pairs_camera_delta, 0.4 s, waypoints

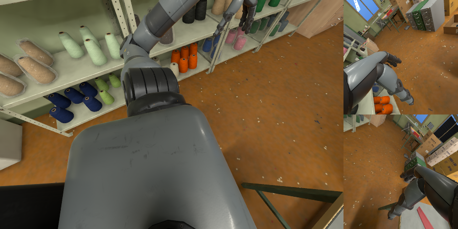R 481 -23 196, 0 47 88, 97 -23 12, 96, tips 17 -13 122, 29 106 124, 6 107 125, -18 107 121. L 218 -305 415, 0 47 88, -97 23 -12, 96, tips 17 13 122, 29 -106 123, 6 -107 125, -18 -107 121. Base. Head 75 62. Camera 471, 0 -47 -88

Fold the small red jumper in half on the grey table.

R: position x=+0 y=+0 z=+0 rotation rx=+0.0 ry=-0.1 rz=+0.0 | L: position x=+0 y=+0 z=+0 rotation rx=+0.0 ry=-0.1 rz=+0.0 | base forward=+110 left=+0 turn_left=+0.0
